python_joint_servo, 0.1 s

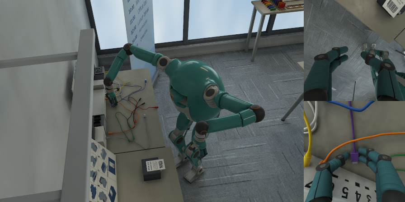R joints 75 95 -86 96 98 -56 -77, 421 -491 767, -1 1 -100, -7 100 1, 21, tips 0 -20 145, 12 17 147, -12 19 146. L joints 84 115 -61 122 -69 82 -60, 361 405 986, 1 -5 -100, 1 -100 5, 30, tips 0 24 145, 12 -23 146, -12 -23 146. Torso joints 432. Base. Camera 1098 1029 2312, -42 -59 -69, -79 61 -5
right.servo_j([1.315, 1.660, -1.503, 1.680, 1.702, -0.980, -1.348])
right.gripper.move(0.021)
right.move_thumb(0.000, -0.020, 0.145)
right.move_index(0.012, 0.017, 0.147)
right.move_middle(-0.012, 0.019, 0.146)
left.servo_j([1.460, 2.005, -1.058, 2.124, -1.198, 1.429, -1.043])
left.gripper.move(0.030)
left.move_thumb(0.000, 0.024, 0.145)
left.move_index(0.012, -0.023, 0.146)
left.move_middle(-0.012, -0.023, 0.146)
torso.move(0.432)
base.move(0.000, 0.000, 0.000)

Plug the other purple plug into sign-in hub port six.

right.servo_j([1.313, 1.656, -1.504, 1.677, 1.706, -0.977, -1.350])
right.gripper.move(0.002)
right.move_thumb(0.000, -0.016, 0.145)
right.move_index(0.012, 0.012, 0.147)
right.move_middle(-0.012, 0.014, 0.146)
left.servo_j([1.461, 2.004, -1.057, 2.124, -1.198, 1.431, -1.042])
left.move_middle(-0.012, -0.024, 0.146)
